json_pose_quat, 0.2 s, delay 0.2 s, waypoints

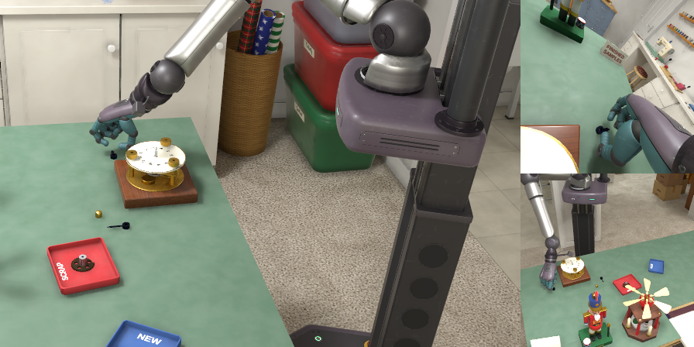R 644 -102 25, 2 -1 -100, 99 -13 2, 12, tips 17 28 106, 18 66 108, 6 44 74, -10 40 66, -22 39 59. Base. Camera 260 1416 977, 2 -84 -54, -99 -9 11
{"arm": {"position": [0.644, -0.102, 0.025], "rotation": [0.010, 0.752, 0.659, 0.006], "gripper": 0.012, "thumb": [0.017, 0.028, 0.106], "index": [0.018, 0.066, 0.108], "middle": [0.006, 0.044, 0.074], "ring": [-0.010, 0.040, 0.066], "little": [-0.022, 0.039, 0.059]}, "base": [0.000, 0.000, 0.000]}

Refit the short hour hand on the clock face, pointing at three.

{"arm": {"position": [0.645, -0.102, 0.003], "rotation": [0.010, 0.754, 0.657, 0.007], "thumb": [0.017, 0.028, 0.107], "ring": [-0.010, 0.040, 0.067], "little": [-0.022, 0.039, 0.060]}, "base": [-0.001, 0.000, 0.000]}
